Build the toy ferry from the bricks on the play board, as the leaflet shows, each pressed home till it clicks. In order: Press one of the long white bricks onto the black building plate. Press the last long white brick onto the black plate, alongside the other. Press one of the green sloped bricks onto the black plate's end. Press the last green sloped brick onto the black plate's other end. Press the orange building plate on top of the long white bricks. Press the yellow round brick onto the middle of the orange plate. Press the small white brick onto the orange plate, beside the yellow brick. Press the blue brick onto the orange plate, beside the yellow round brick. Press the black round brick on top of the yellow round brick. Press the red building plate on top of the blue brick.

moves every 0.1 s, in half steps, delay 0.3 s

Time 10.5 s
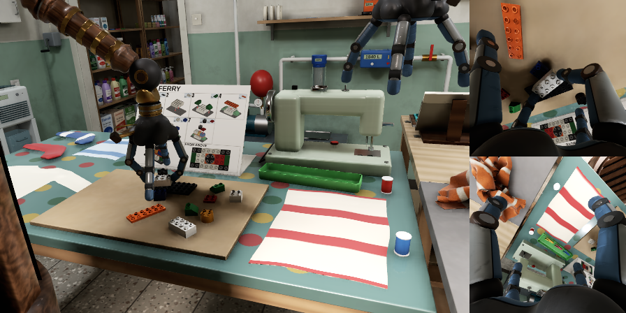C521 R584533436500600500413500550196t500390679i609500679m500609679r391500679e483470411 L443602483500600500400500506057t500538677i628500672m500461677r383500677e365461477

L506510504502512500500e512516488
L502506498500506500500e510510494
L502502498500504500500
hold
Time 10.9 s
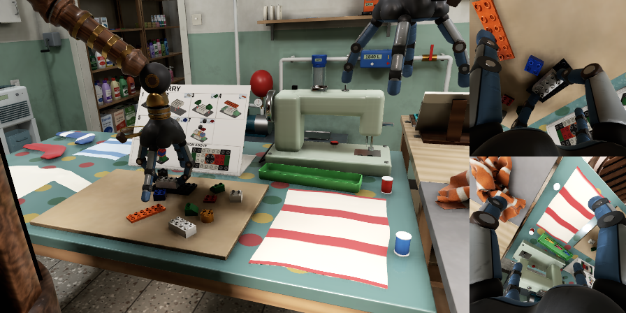C521 R584533436500600500413500550196t500390679i609500679m500609679r391500679e483470411 L447606486500600500404500529057t500538677i628500672m500461677r385500677e371464476

hold
hold
L500498498
hold
hold
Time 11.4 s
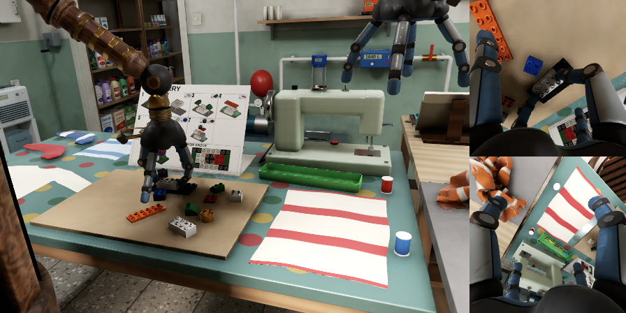C521 R584533436500600500413500550196t500390679i609500679m500609679r391500679e483471411 L447606486500600500405500531057t500538677i628500672m500461677r385500677e372464476

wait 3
L502498498498502500500
L504500500496502502500
L504502502
L504506502
L500504500
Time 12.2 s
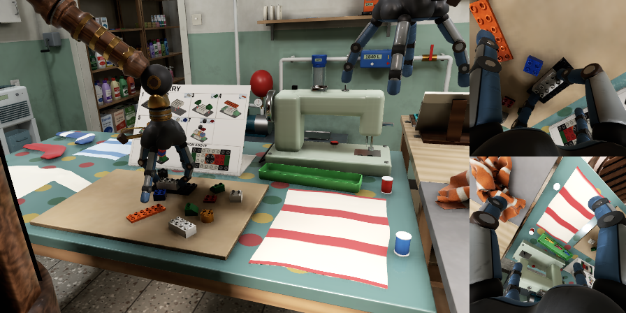C521 R584533436500600500413500550196t500390679i609500679m500609679r391500679e483471411 L448606486500600498405500532057t500538677i628500672m500461677r385500677e372464476

hold
L496500496
L496500494
L500502494
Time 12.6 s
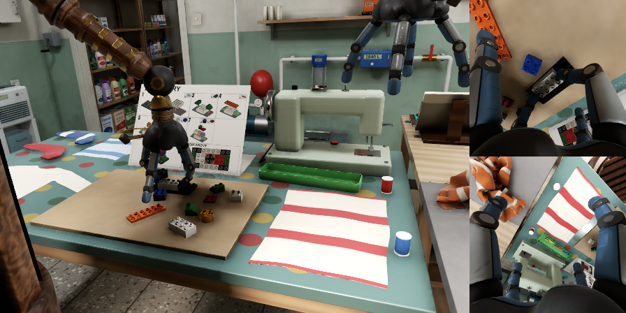C521 R584533436500600500413500550196t500390679i609500679m500609679r391500679e483471411 L448607487499600498405500532057t500538677i628500672m500461677r385500677e374465476

L502502494
L502506494
L502512496
L500516496
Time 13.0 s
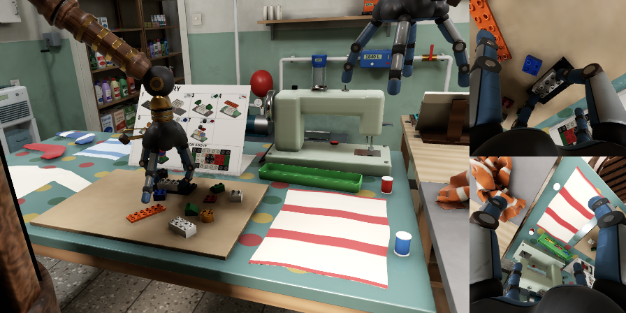C521 R584533436500600500413500550196t500390679i609500679m500609679r391500679e483471411 L448608487499600498405500532057t500538677i628500672m500461677r385500677e374465476

L500520494
L500522492
L500522494
L500522494
